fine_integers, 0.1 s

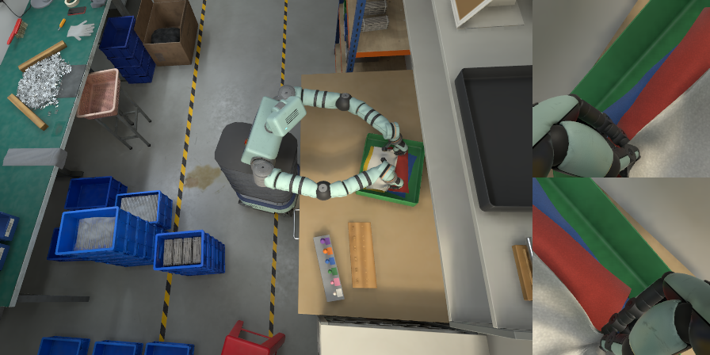R 763 -100 48, -13 0 -99, 99 0 -13, 0, tips 13 32 104, 18 40 105, 3 37 104. L 759 84 48, -13 0 -99, -99 0 13, 0, tips 18 -40 102, 16 -50 104, 4 -32 102. Base. Camera 492 -734 1592, -22 32 -92, 95 27 -13
76268,-9974,4750,-21566,-21476,1452,0,1345,3167,10384,1824,3993,10479,342,3678,10410,75905,8362,4838,21504,-21587,-1469,0,1755,-4032,10180,1556,-5001,10410,420,-3226,10152,0,0,0

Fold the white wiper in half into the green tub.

76340,-9974,4665,-21515,-21438,1419,0,1702,6237,8684,1372,1775,9135,507,2809,9794,75986,8365,4755,21518,-21604,-1442,0,1711,-6297,8744,1687,-3221,9595,419,-2904,9936,-2,6,-3
